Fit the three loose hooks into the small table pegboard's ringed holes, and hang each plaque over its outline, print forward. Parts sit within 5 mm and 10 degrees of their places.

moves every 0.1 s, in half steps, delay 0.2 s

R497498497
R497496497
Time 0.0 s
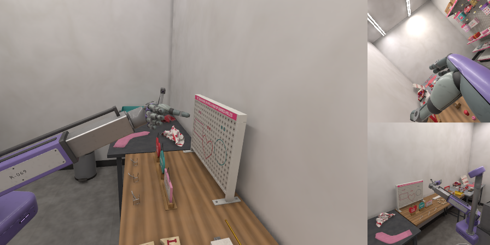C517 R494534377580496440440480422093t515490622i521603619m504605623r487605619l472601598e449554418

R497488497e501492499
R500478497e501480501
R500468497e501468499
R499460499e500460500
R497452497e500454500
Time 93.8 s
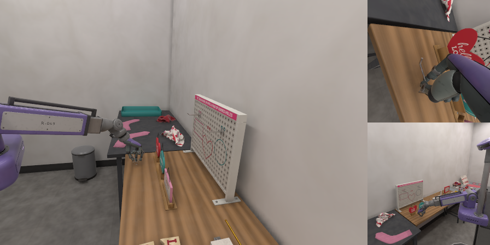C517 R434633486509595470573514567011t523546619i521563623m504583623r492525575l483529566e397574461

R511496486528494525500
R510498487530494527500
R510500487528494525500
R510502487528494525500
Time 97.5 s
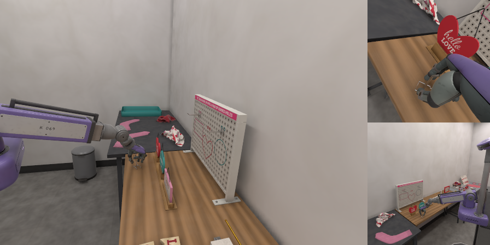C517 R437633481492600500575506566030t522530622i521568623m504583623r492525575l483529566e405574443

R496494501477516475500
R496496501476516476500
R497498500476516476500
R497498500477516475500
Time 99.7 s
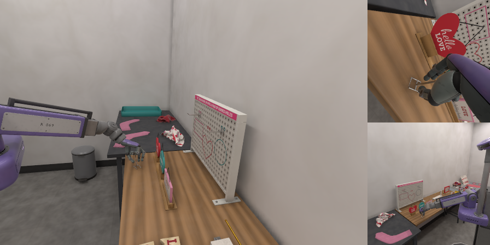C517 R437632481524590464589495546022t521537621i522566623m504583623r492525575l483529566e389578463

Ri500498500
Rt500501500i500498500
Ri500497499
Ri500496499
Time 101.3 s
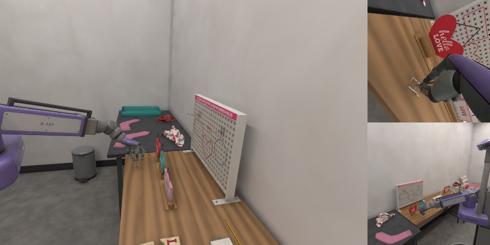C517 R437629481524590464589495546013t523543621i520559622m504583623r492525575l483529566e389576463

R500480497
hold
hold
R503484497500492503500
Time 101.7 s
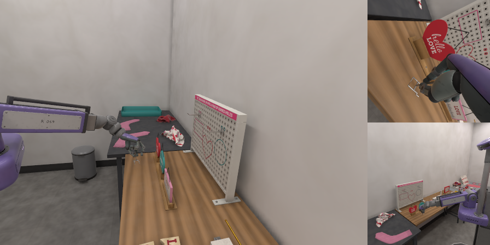C517 R436623481524590464589495546013t523543621i520559622m504583623r492525575l483529566e388571463

R507468499499484504500
R520446500497474506500
R537432506497466506500
R557426506497462506500
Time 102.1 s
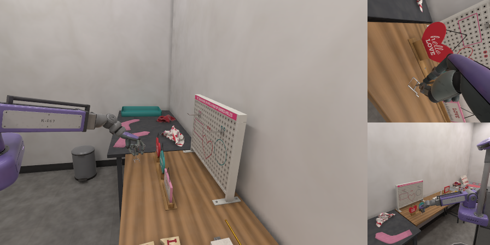C517 R437619482525590465585497552013t523543621i520559622m504583623r492525575l483529566e390566461

R572424507497462503500
R583426504499464501500
R591428503497464500500
R592434498497464497500
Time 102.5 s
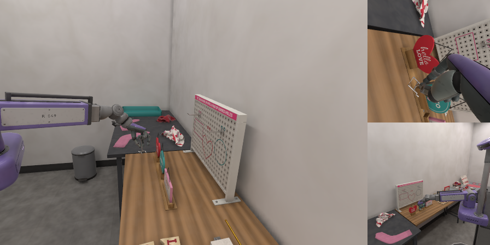C517 R447606483529590469571501570013t523543621i520559622m504583623r492525575l483529566e399556457

R593438494497464497500
R596442489499464496500
R598446484499464496500
R598450481500464494500
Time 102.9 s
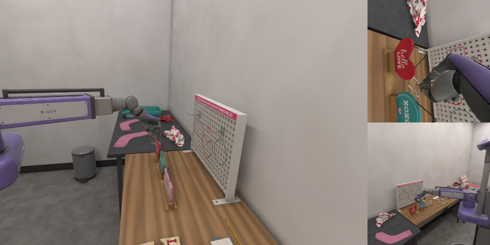C517 R469591483537590476549503587013t523543621i520559622m504583623r492525575l483529566e423543452

R600452479500462494500
R602456477501462493500
R600460476501460493500
R599462477503460492500
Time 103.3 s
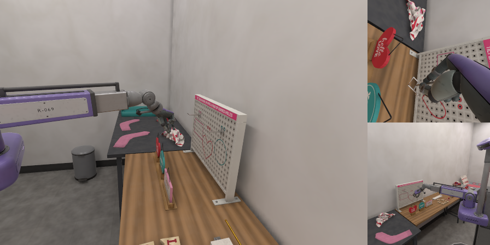C517 R489581480545589487525502597013t523543621i520559622m504583623r492525575l483529566e445535445

R598464479503462492500
R595466481504462490500
R589470487504462490500
R574476494504468493500
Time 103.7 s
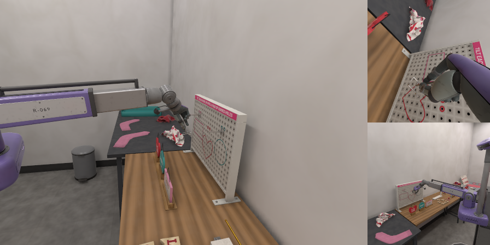C517 R510574476551586501498500600013t523543621i520559622m504583623r492525575l483529566e468530437

R554482500504476496500
R534488503504482496500
R521492501503488497500
hold
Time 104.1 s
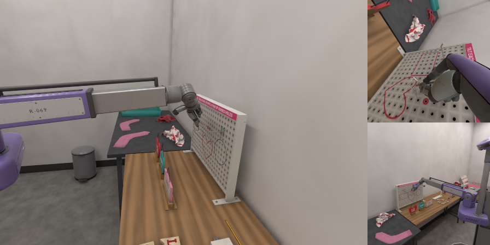C517 R524570476553584515476498597013t523543621i520559622m504583623r492525575l483529566e484528434

R501496499
hold
hold
hold
hold
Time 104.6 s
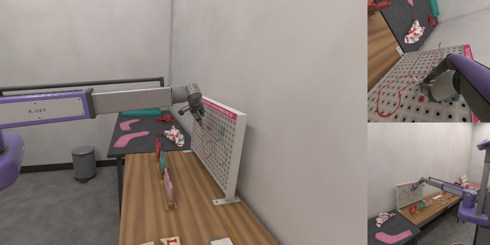C517 R526569477553583517473497596013t523543621i520559622m504583623r492525575l483529566e486528433

hold
hold
R496498499
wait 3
R506494500499496499500
R513492501497492497500
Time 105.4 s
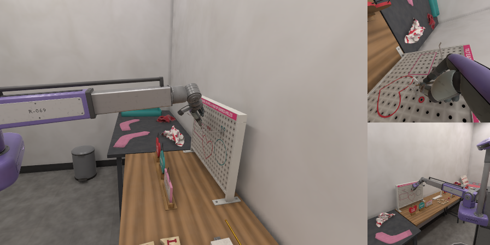C517 R525569477553583517473497596013t523543621i520559622m504583623r492525575l483529566e486528433

R513494501497494497500
R508496500499496499500
R507494501
R508492500
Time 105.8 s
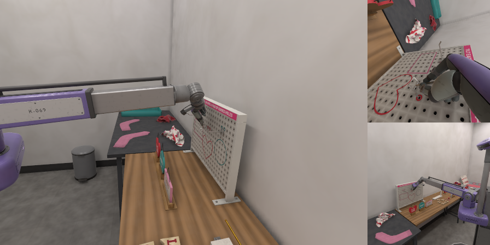C517 R528569477553583518469499595013t523543621i520559622m504583623r492525575l483529566e489527434

R506494500
hold
hold
hold
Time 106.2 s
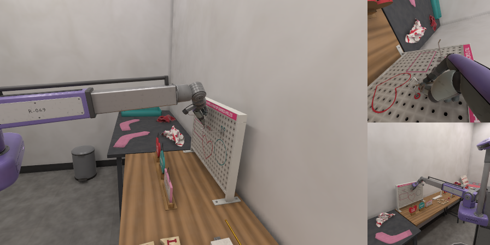C517 R529568478553583518469499595013t523543621i520559622m504583623r492525575l483529566e491527435

R501498499501500496500
R506500500503500492500
R503502500506500483500
R497504497507500476500
R492506497508498469500
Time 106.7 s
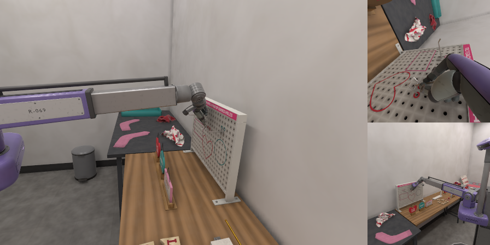C517 R530568478556580519469499595013t523543621i520559622m504583623r492525575l483529566e490528434

R490508496508498466500
R490510496510500465500
R489512494511500466500
R490514496510500470500
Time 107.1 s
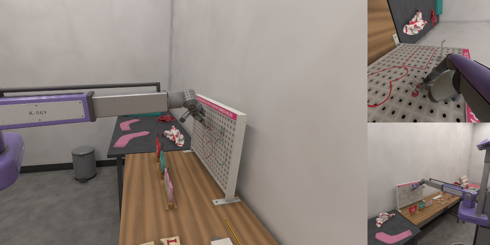C517 R530570478574563524468501595013t523543621i520559622m504583623r492525575l483529566e480536431

R493512496507500479500
R494514497503500489500
R496516496501500496500
R497520497
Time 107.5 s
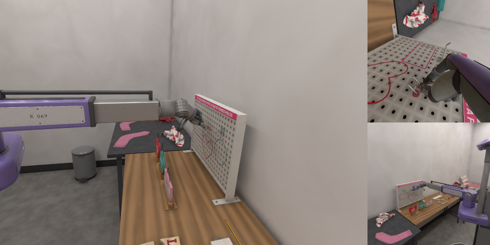C517 R529572477583549527468501595013t523543621i520559622m504583623r492525575l483529566e474544429

R499520499
R501518499
R501518499t498499501
R504516499
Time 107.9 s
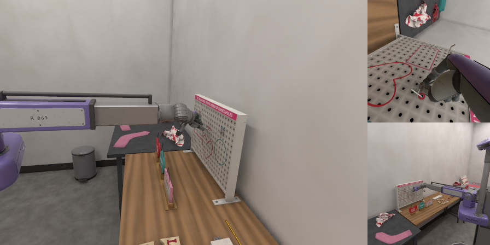C517 R529577477583549527468501595009t523545620i520556621m504583623r492525575l483529566e474548429

R506514500
R503508500
Rt500499500
hold
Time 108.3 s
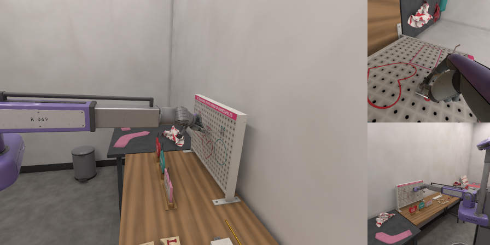C517 R530580478583549527468501595011t522543621i520556621m504583623r492525575l483529566e475550430

hold
Rt501496500i500502500
Rt501495500
Rt500495500
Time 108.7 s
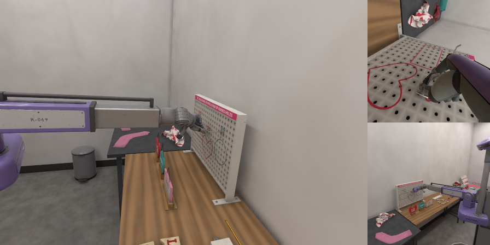C517 R530580478583549527468501595013t522542621i520556621m504583623r492525575l483529566e475550430

Rt499494501i500502500
Rt499493501i500502500
Rt499493501i500503501
Ri500504501
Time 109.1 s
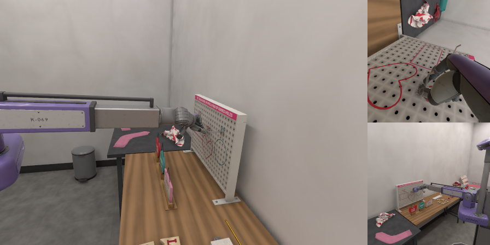C517 R530580478583549527468501595020t522536622i520558621m504583623r492525575l483529566e475550430

Rt500498500i500504501
Ri500502500
Ri500502500
Ri500502500
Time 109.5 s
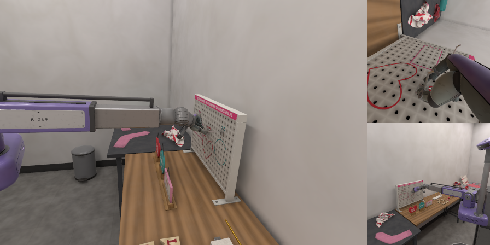C517 R530580478583549527468501595027t521531622i520563622m504583623r492525575l483529566e475550430

Ri501504500
Ri501504500
R497486497t494490500i500509501m500491500r496530539l498509526
R493466496r494548545l492534541
R486454494503506506500m500493500r496546536l490542537
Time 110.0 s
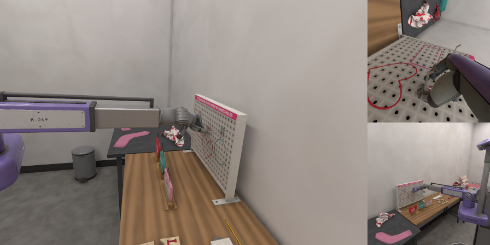C517 R530579478583549527468501595031t520529622i521569623m504581623r491527583l483529571e475550430

R482458493507516516500i500502500l492533518
R476468490511522523500r501510502l496522502
R469478489514524525500
R459486487517524525500
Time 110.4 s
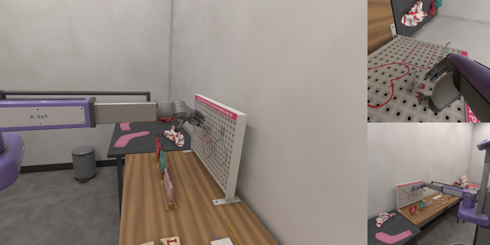C517 R527572477581554523475496597038t516521622i521574623m504574623r487572619l473568608e472544430

R452494489516524527500l500502500
R449502492514524525500
R448506496516524527500
R449512497516524527500
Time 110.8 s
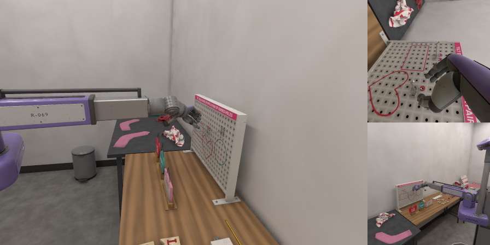C517 R517571474572568516496481598038t515521622i521574623m504574623r488574619l472576607e461540429

R451516501516524527500
R451520507514524525500
R451522510516524527500
R451524513516522527500
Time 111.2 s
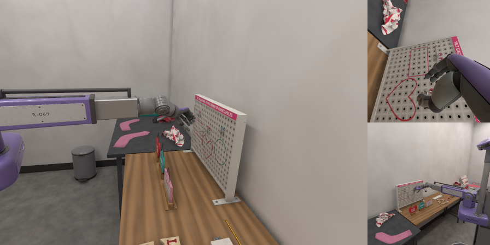C517 R507575475561578512517472594038t515521622i521574623m504574623r488574619l472576607e451542431

R452526517517522528500
R452528520516522527500
R452528523517524525500
R453528524517522525500
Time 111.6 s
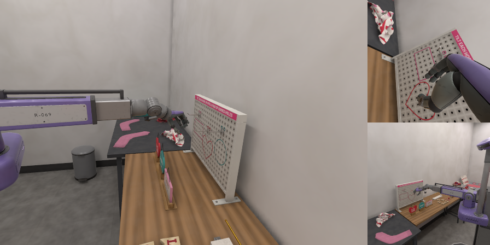C517 R496581478547587513538467586038t515521622i521574623m504574623r488574619l472576607e443545434

R452526526517522528500
R451526524517522528500
R449526523516522527500
R451526521516522527500
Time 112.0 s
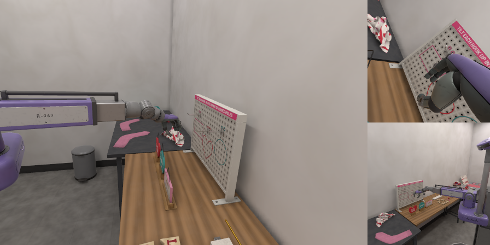C517 R486587484533593517557466575038t515521622i521574623m504574623r488574619l472576607e435548439

R452526520516524527500
R453526516516524527500
R455524514516524527500
R460524511516524527500
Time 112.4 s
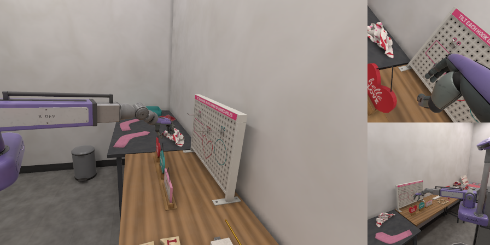C517 R476593489519595524574470560038t515521622i521574623m504574623r488574619l472576607e427552443

R466526511514526525500
R475526509513524524500
R484524507510520521500
R493518504507514516500
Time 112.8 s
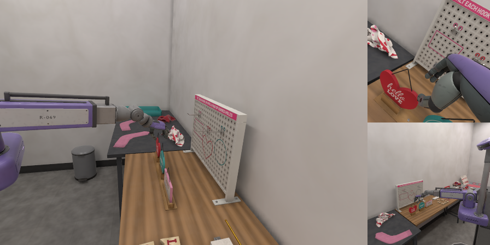C517 R469598492507595531588479543038t515521622i521574623m504574623r488574619l472576607e422555446

R497512503506510508500
R499506501504506504500
hold
hold
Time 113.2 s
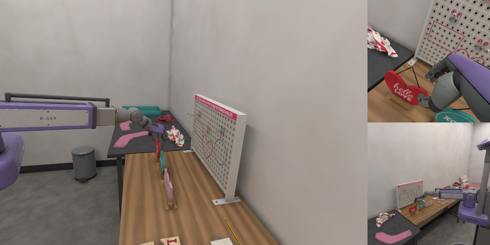C517 R467602493502594535592485535038t515521622i521574623m504574623r488574619l472576607e422557447

hold
hold
hold
R503498497
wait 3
Rt499507500m500497500r499497500l499498500
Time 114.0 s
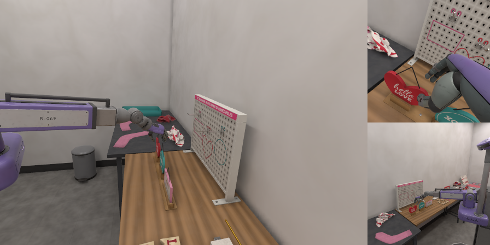C517 R468602493502594535593485535038t515521622i521574623m504574623r488574619l472576607e423557447

Rt498507500
Rt499507500l500497500
Rt500507500r500497500l501496500
Rt501507500l501497500
Rt501507499r500497500
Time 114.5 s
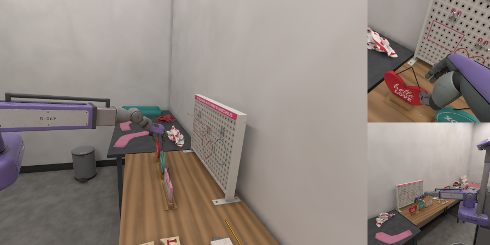C517 R468602493502594535592485535030t514528622i521574623m504571623r487572619l471574607e423557447

Rl500498500
Rt500502500
hold
Rl501498500
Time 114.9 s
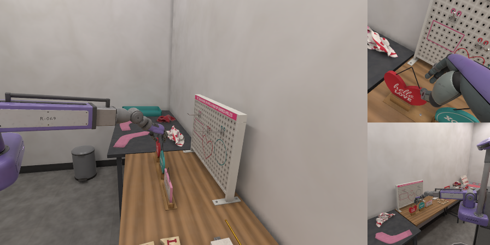C517 R468602493502594535592485535023t515535622i521574623m504571623r487568619l472570608e423557447

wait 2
R496516501l500501500
R493534507
R492554514501500499500
R493560518
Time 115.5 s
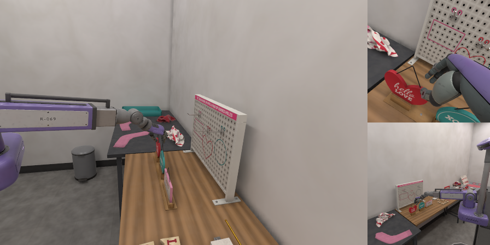C517 R467605494502594535592485535023t515535622i521574623m504571623r487568619l473569608e422560448

R493556518
R494544514
R496526507
R497516503
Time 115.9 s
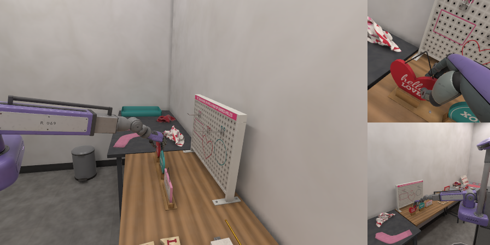C517 R466615497503593536592484535023t515535622i521574623m504571623r487568619l473570608e421568450

hold
hold
hold
Rt502514496i501496500m499496501
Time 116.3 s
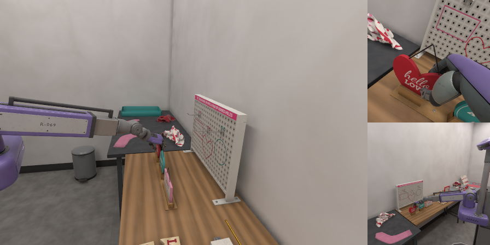C517 R466619498503593536592484535023t515535622i521574623m504571623r487568619l473570608e421571452

Ri502496500
Ri501496500m500496500
Ri500496500m500495500
Rt500504499i500496500m500495500
Rt500506498i500496500
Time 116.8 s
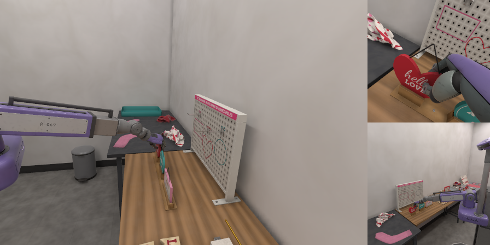C517 R466619498503593536592484535007t517547619i522570623m503567624r487568619l473570608e421571452

Rt501508496i500496500m500496500
Rt500509496i500496500m501495500
Ri500493499
Rt500510495
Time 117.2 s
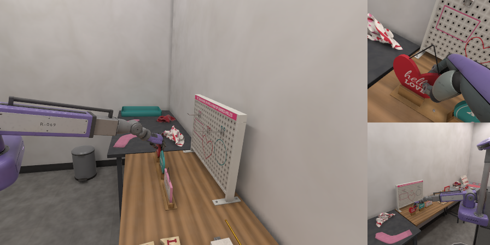C517 R466618498503593536592484535005t517547619i522569624m503565625r487568619l473570608e421571452

hold
hold
R501490499
R501480499
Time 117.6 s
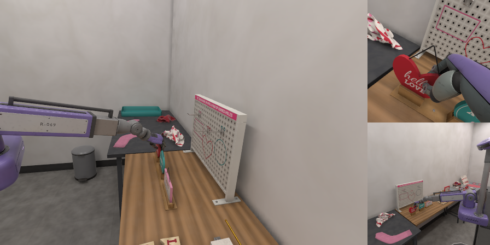C517 R466619498503593536592484535004t516546619i523567623m504564625r487568619l473570608e421571452

R500464497
R500454497
R500440497501498501500
R507436493
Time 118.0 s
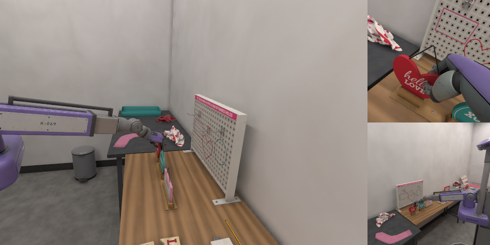C517 R466614498503593536592484535005t516546620i523567623m504564625r487568619l473570608e421566451

R535446470500498503500
R565460446497498503500
R585472432496498504500
R589478431
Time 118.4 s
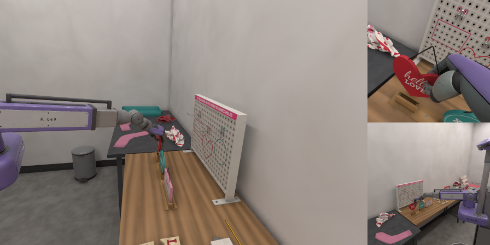C517 R470603495501594535592486536005t516546619i523567623m504565626r487568619l473570608e428557447

R592480428497500503500
R589480428497500503500
R590478429
R586480433499498501500
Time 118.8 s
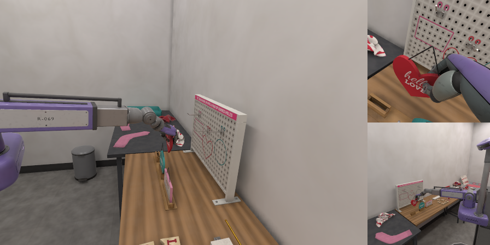C517 R488599480498594533592489537005t516546619i523567623m504565626r487568619l473570608e445553437

R578484445499498501500
R566486462499498501500
R547488482
R531492491499500501500
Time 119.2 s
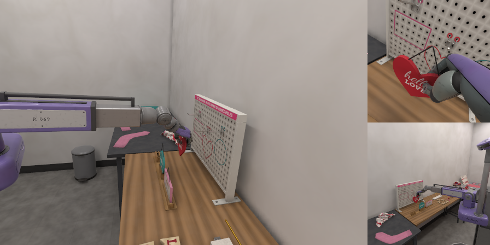C517 R503596469496595532592491538005t516546619i523567623m504565626r487568619l473570608e458551429

R513496499
R504498499500500500500
hold
hold
